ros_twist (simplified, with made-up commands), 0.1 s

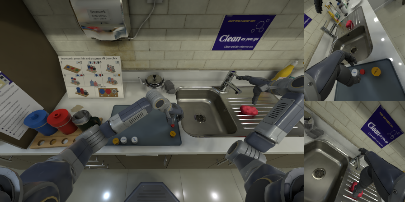R 540 -486 222, 21 0 -98, 98 1 21, 96, tips -12 -11 117, 26 138 102, 4 140 113, -16 134 108, -36 121 88. L 462 -127 83, 0 1 -100, -35 94 1, 41, tips 15 -19 124, 24 -75 126, 6 -74 125, -10 -40 66, -22 -39 60. Base. Head 0 49. Camera 113 -3 651, 66 0 -75, 0 -100 0

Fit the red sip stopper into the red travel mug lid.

right_twist: {linear: {x: 0.000, y: 0.000, z: 0.000}, angular: {x: 0.00, y: 0.00, z: 0.00}}
right_gripper: {position: 0.096}
right_thumb: {thumb_x: 0.000, thumb_y: 0.000, thumb_z: 0.000}
right_index: {index_x: 0.000, index_y: 0.000, index_z: 0.000}
right_middle: {middle_x: 0.000, middle_y: 0.000, middle_z: 0.000}
right_ring: {ring_x: 0.000, ring_y: 0.000, ring_z: 0.000}
right_little: {little_x: 0.000, little_y: 0.000, little_z: 0.000}
left_twist: {linear: {x: 0.000, y: -0.002, z: -0.024}, angular: {x: 0.00, y: 0.00, z: 0.00}}
left_gripper: {position: 0.040}
left_thumb: {thumb_x: 0.000, thumb_y: 0.000, thumb_z: 0.000}
left_index: {index_x: 0.000, index_y: 0.000, index_z: 0.000}
left_middle: {middle_x: 0.000, middle_y: 0.000, middle_z: 0.000}
left_ring: {ring_x: 0.000, ring_y: 0.000, ring_z: 0.000}
left_little: {little_x: 0.000, little_y: 0.000, little_z: 0.000}
cmd_vel: {linear: {x: 0.000, y: 0.000}, angular: {z: 0.00}}
head: {pan: 0.00, tilt: 0.00}
